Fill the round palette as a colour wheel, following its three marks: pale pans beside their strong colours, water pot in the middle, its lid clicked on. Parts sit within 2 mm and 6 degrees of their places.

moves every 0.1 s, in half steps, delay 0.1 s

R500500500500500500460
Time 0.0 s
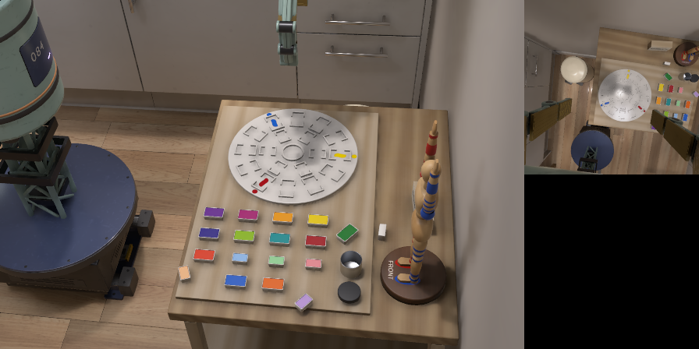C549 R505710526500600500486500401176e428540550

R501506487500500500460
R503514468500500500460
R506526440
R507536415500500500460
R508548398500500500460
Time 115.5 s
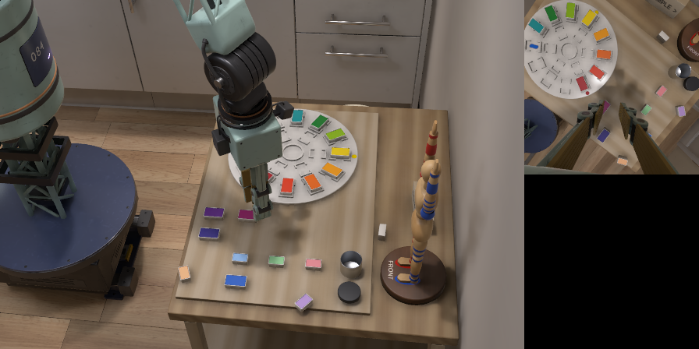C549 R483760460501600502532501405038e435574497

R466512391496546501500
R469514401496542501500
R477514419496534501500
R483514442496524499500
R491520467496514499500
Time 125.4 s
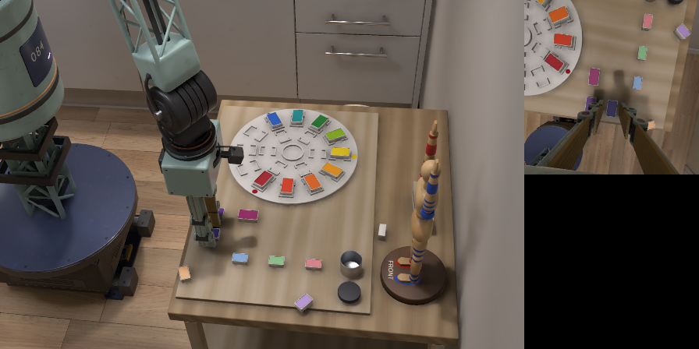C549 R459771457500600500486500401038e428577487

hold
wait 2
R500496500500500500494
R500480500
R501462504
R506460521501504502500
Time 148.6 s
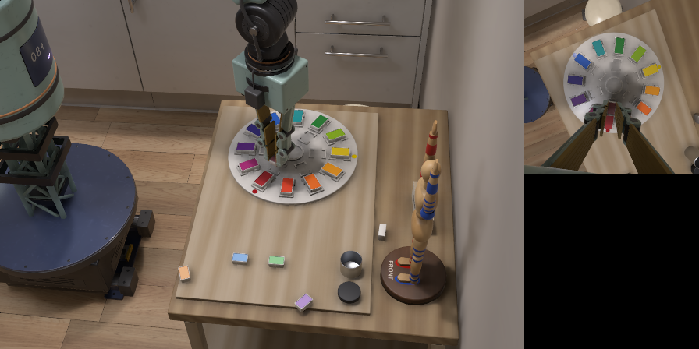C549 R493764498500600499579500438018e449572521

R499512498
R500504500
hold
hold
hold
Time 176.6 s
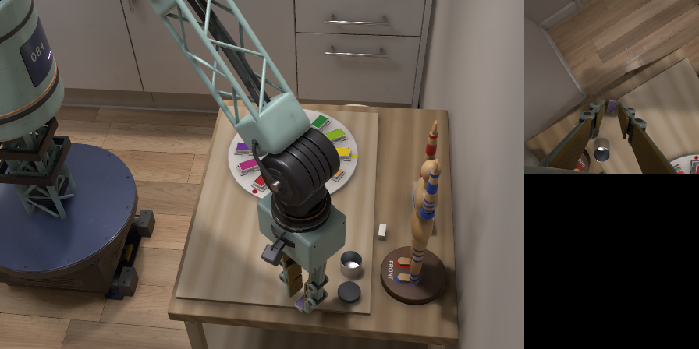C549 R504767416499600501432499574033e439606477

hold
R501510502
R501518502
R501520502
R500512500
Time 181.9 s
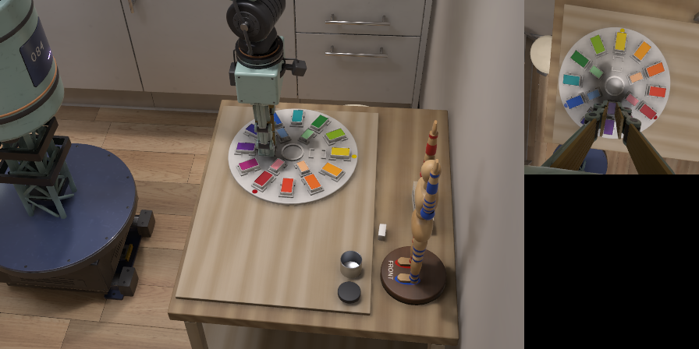C549 R488769511500600500486500401018e452573527

R500500500500500500526
hold
hold
hold
hold
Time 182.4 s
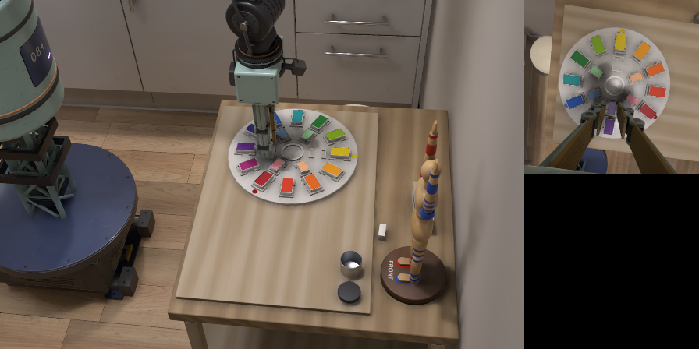C549 R488769511500600500486500401035e452573527

hold
R500498500
R500482500
R503466497
R516464483499500498500
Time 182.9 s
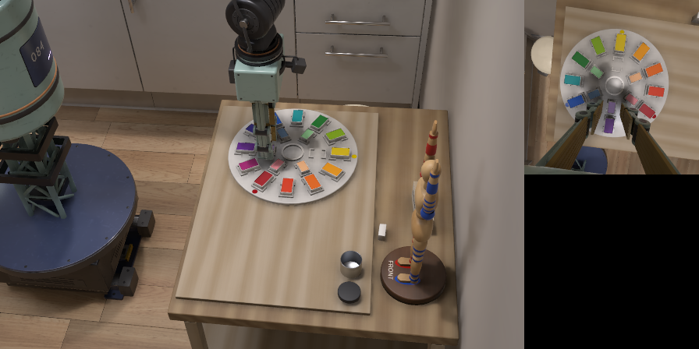C549 R488767511500600500486500401044e451572527

R537476462501502496500
R559484439500504494500
R577484422499504490500
R587486411499504488500
R591490405496504487500
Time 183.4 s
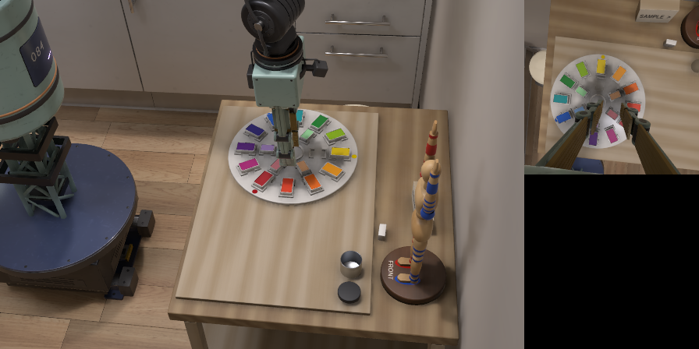C549 R502760496505600500483501401044e448571522

R593496404496504485500
R593500404496504485500
R593504403495504483500
R592510407495504483500
R582514416494504485500
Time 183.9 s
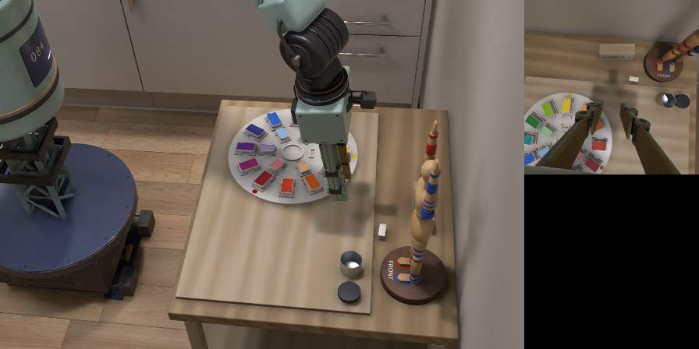C549 R524760473514599498480501402044e450582511

R573516427494504485500
R555518445494504487500
R537520462
R522524483496502493500
R511526495
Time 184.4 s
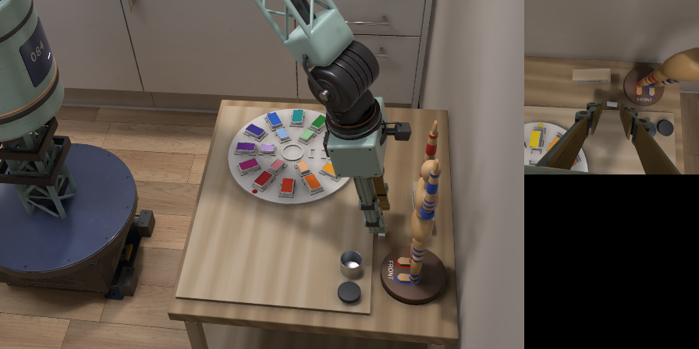C549 R541764455521598496477501403044e454596503

R504516499
hold
hold
hold
R504514501
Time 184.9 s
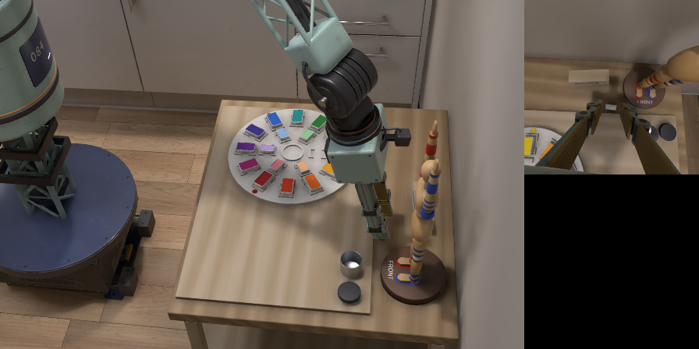C549 R542767455523597494477500403044e455598502

R506524500
R506528500
R506516498
R504506499
hold
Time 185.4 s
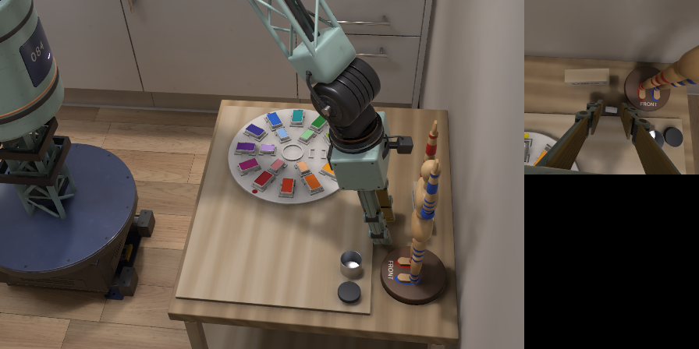C549 R544772455523597494477500403044e457602502

hold
hold
R500500500500500500481
hold
hold
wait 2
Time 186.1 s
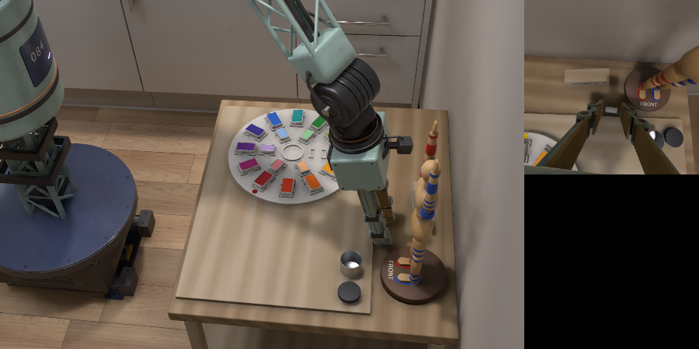C549 R544772455523597494477500403041e457602502

hold
R498490501
R492470502500500500494
R486460502500494500500
R482472503500482500500
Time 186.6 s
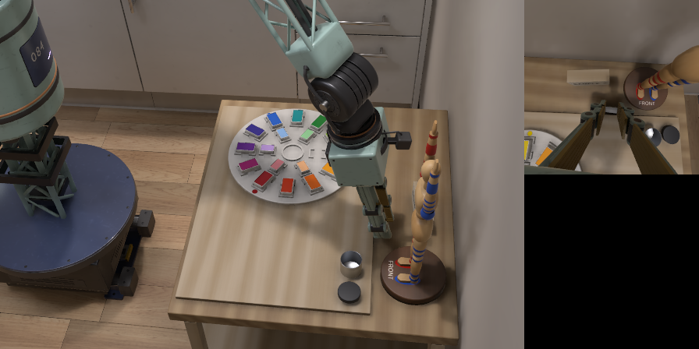C549 R543768455524597494477500403029e456600502

R476490503502470501500
R468494503502458501500
R459492503502448499500
R456496505502444499500
R456496505502442501500
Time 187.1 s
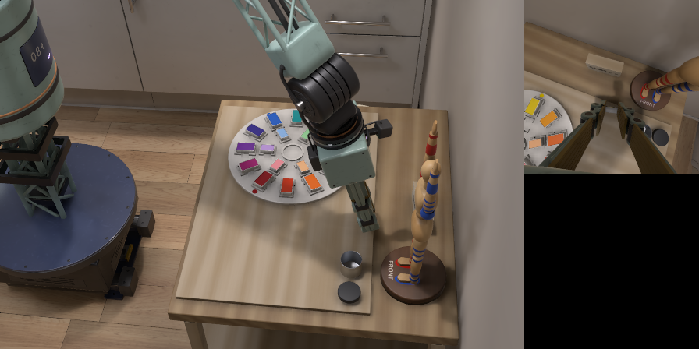C549 R535765456524597501508499400029e450594499

R454496505502440501500
R454498505501440502500
R454502505501442502500
R457504504501444502500
R462506505502448501500
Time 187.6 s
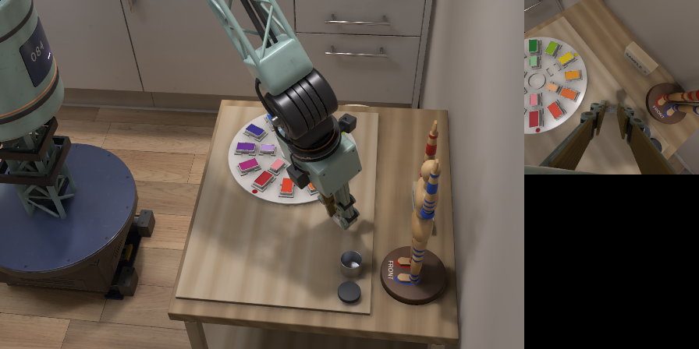C549 R522764458520597514562499422029e445592493

R468506503501458502500
R476508503501470502500
R484510503501482502500
R494516500501492502500
R500522500
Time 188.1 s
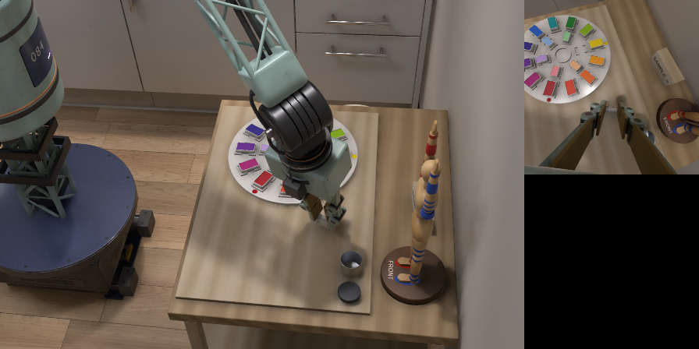C549 R516766459514597520582500443029e444594490

R500520500
R500512500
hold
hold
R500500500500500500513
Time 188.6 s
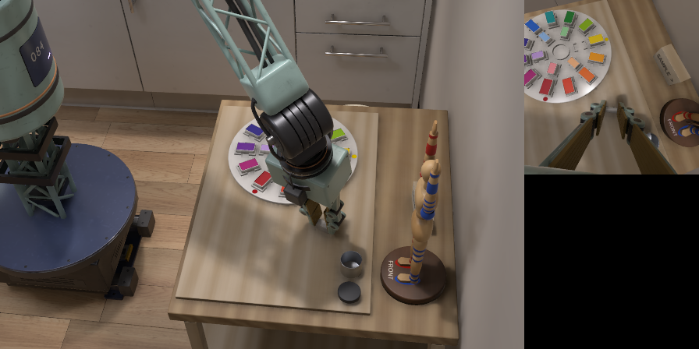C549 R515770458514597520583500444029e445597489

hold
hold
hold
R501500502495500504500
R504500505484500511500
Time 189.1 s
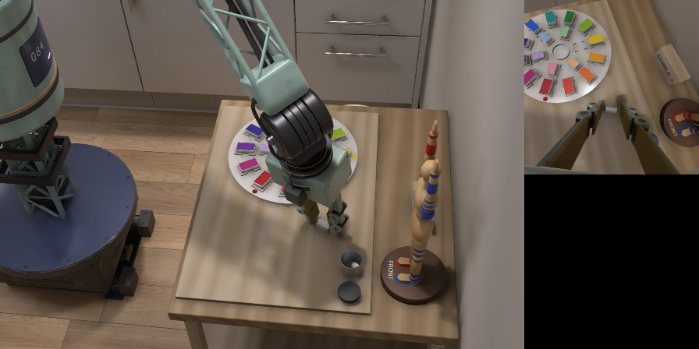C549 R515770458513597520583500444042e445597489

R507500509476500517500
R507500509469500522500
R504500507464500525500
R507502509462500526500
R507504509460500526500
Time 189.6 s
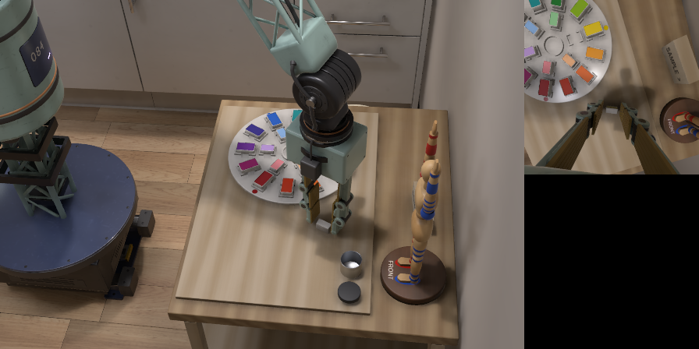C549 R516769460497600497583500444042e452595501

R507506509460500526500
R509504508460498526500
R508504506464498525500
R504504505472500518500
R502502501481500512500
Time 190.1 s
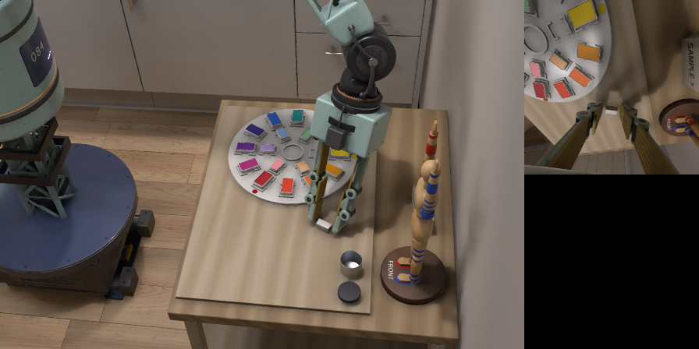C549 R518771462477592467583501444042e466602519

R500502500489500505500
R502502501
hold
hold
R500500500500500500483
hold
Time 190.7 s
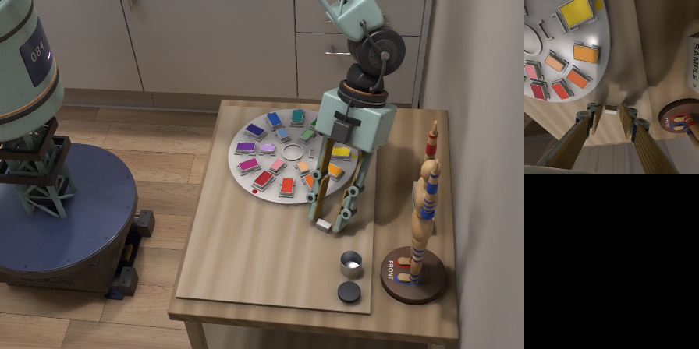C549 R518771462474588461583500444042e470606524

hold
hold
hold
hold
hold
R499492498505500496494
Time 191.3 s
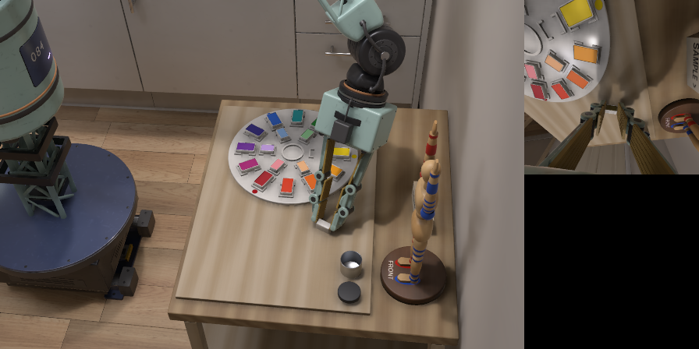C549 R518771462474588461583500444029e470606524

R498482499512500492500
R494478495527500484500
R494482493537500477500
R492484488544500471500
R493488490544500471500
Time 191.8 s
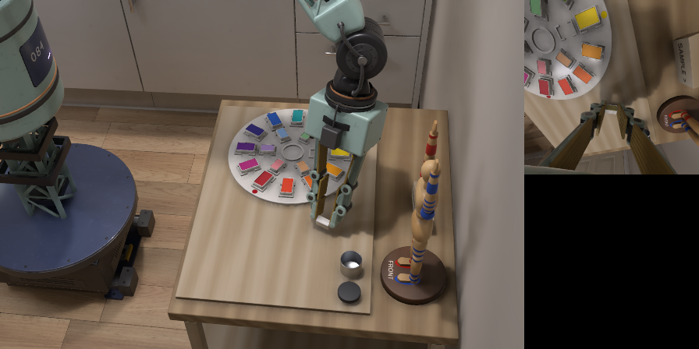C549 R517767461485596478583500444029e462597517

R494492487542502473500
R495494489540502474500
R493496490540500474500
R493498490540500472500
R495504489542500471500
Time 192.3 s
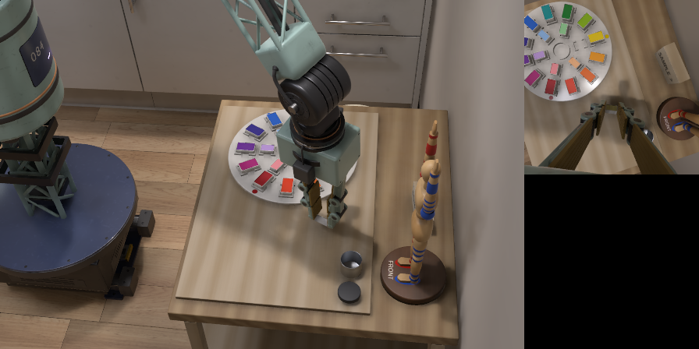C549 R515765459507599511583500444029e448592497

R493504490544500471500
R492510488550500465500
R494514485555500461500
R496516485550502465500
R495516491540502472500
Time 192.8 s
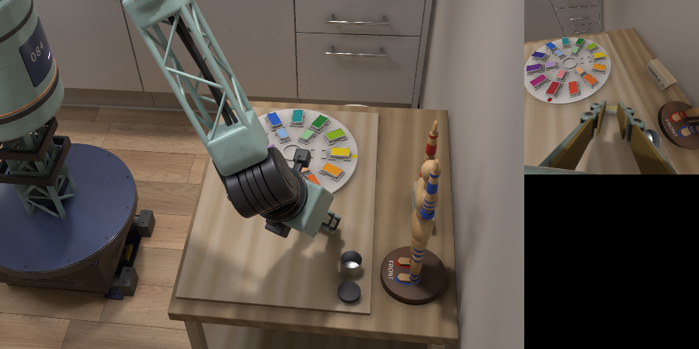C549 R514767456531582548583501444029e435605473

R497516497524502481500
R498516499512502490500
R500510500
R500508500
hold
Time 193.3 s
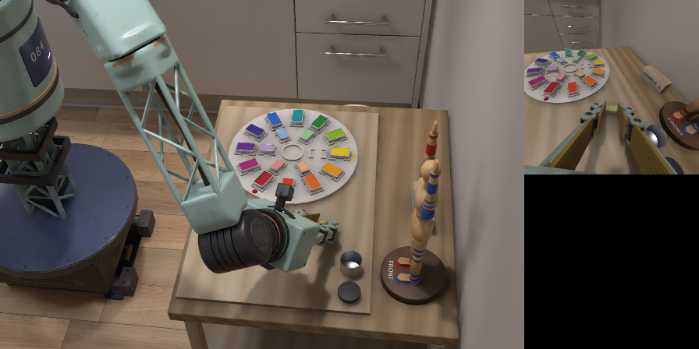C549 R513771455541569560583500444029e430620462

hold
R500502500500500500510
R500502500500500500507
hold
hold
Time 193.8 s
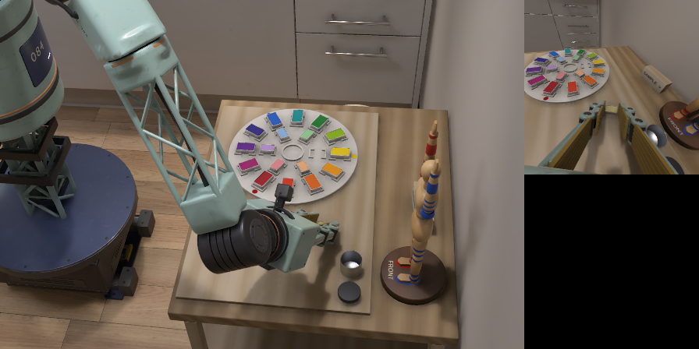C549 R513771455541569559582500443033e430621461

R497494497
R489478484
R485468475498502501500
R489476484495510504500
R499492498492520509500
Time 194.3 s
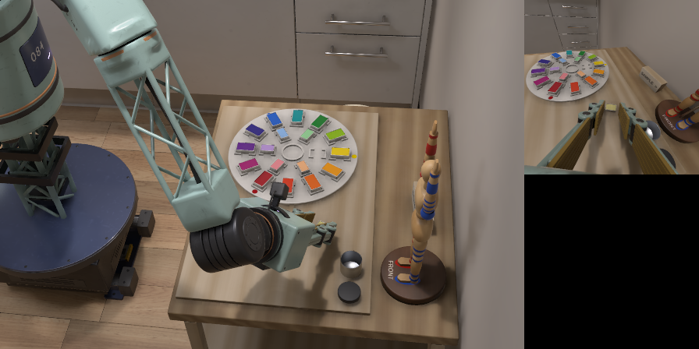C549 R511766451542570558582500442036e428617461

R506498505487534512500
R506498505484542515500
R504496507483546520500
R504498507484550523500
R504496507484550525500
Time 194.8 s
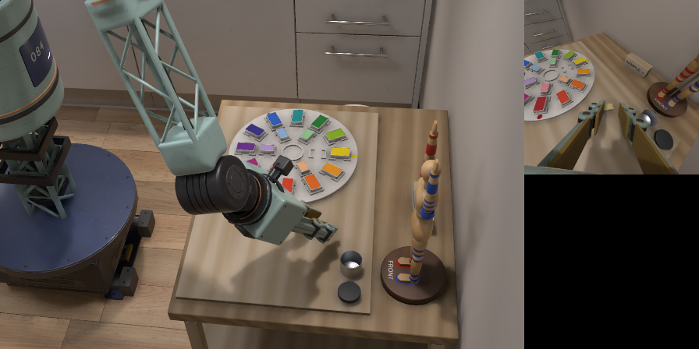C549 R512766453548581534556501417036e428600470

R504496507487548527500
R504498507489544526500
R504498507492540523500
R506498507493534521500
R506498505497528518500
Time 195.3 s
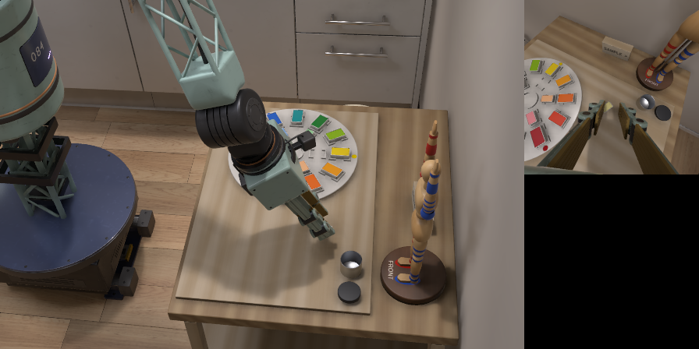C549 R513765454539592508518501402036e435586486

R504500505498524515500
R503500503498522513500
R503500503498522513500
R503500503499524513500
R503500503499524513500
